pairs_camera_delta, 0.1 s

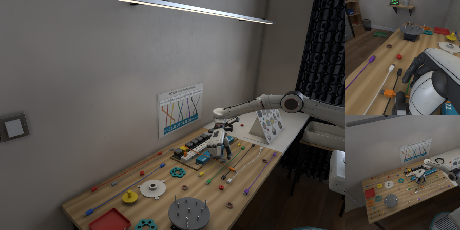R 315 267 1205, 34 94 -4, -65 20 -73, 12, tips 24 43 155, 24 91 157, 9 62 105, -14 57 93, -30 55 85. Base. Camera 717, 1 -94 -35

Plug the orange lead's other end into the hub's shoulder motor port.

position x=+4 y=+12 z=+1 rotation rx=+0.4 ry=+0.7 rz=-4.7 grip=+1 thumb thumb_x=+0 thumb_y=-1 thumb_z=+0 index index_x=+0 index_y=+0 index_z=+0 middle middle_x=-1 middle_y=+0 middle_z=-1 ring ring_x=+0 ring_y=+0 ring_z=-1 little little_x=+1 little_y=+0 little_z=-1 | base forward=+0 left=+0 turn_left=+0.0
